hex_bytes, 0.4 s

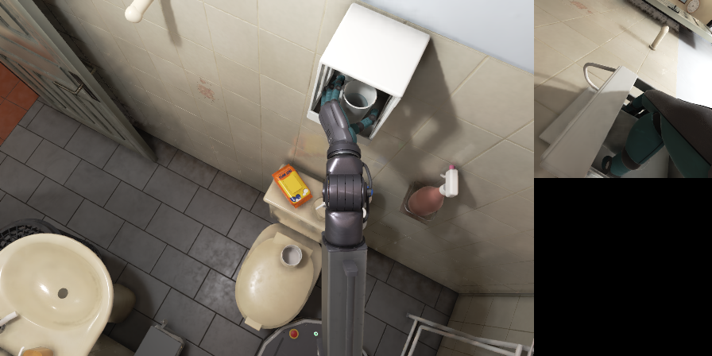R 193 756 401, 65 18 74, -75 1 66, 81, tips 15 0 122, 21 95 121, 4 96 123, -12 96 120, -28 95 102. Camera 1913, 0 96 28, 100 0 0

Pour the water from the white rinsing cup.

8048028028008008003C57FE8448008007B780C8007C08018017C380080D7C181D
